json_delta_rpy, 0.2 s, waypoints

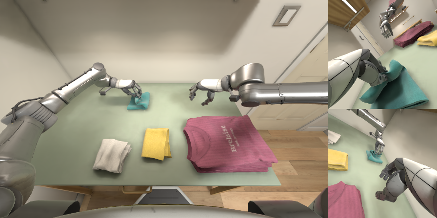R 547 -174 918, 10 14 -98, 56 81 17, 45, tips 14 20 134, 24 82 135, 6 82 135, -11 83 132. L 685 165 824, 1 -51 -86, -2 86 -51, 1, tips 17 -40 135, 26 -57 137, 5 -59 136, -11 -52 131. Base. Head 0 49. Camera 134 0 1328, 66 0 -76, 0 -100 0

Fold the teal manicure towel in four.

{"right": {"position": {"x": 0.0, "y": -0.1, "z": 0.0}, "thumb": {"thumb_x": -0.1, "thumb_y": -0.2, "thumb_z": 0.0}, "index": {"index_x": 0.1, "index_y": -0.1, "index_z": -0.2}, "middle": {"middle_x": 0.0, "middle_y": -0.1, "middle_z": -0.2}, "ring": {"ring_x": 0.0, "ring_y": 0.2, "ring_z": 0.0}}, "left": {"position": {"x": -0.4, "y": 3.2, "z": -3.4}, "rotation": {"roll": -0.7, "pitch": 0.1, "yaw": 0.0}, "grip": 0.00, "thumb": {"thumb_x": 4.8, "thumb_y": -37.0, "thumb_z": -17.8}, "index": {"index_x": -6.3, "index_y": 23.3, "index_z": -10.9}, "middle": {"middle_x": 0.5, "middle_y": 13.0, "middle_z": -7.0}, "ring": {"ring_x": 0.0, "ring_y": 0.8, "ring_z": -0.4}}, "base": {"forward": 0.0, "left": 0.1, "turn_left": 0.0}, "head": {"pan": -0.1, "tilt": 0.0}}
